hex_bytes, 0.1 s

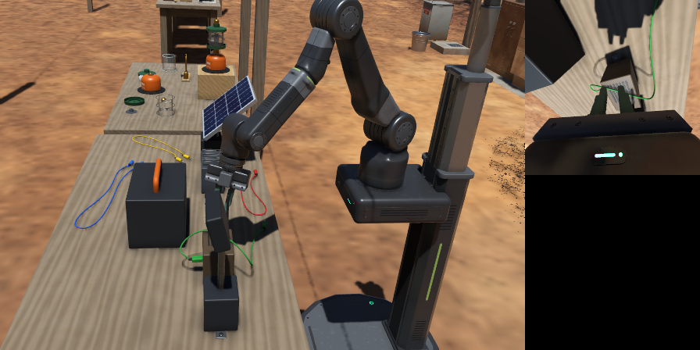R -74 704 1181, -19 96 -19, 97 16 -19, 20. Base. Camera 864, 3 45 89, 100 -6 0

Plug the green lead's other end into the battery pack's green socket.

8858217FE86886F9AED22800800800
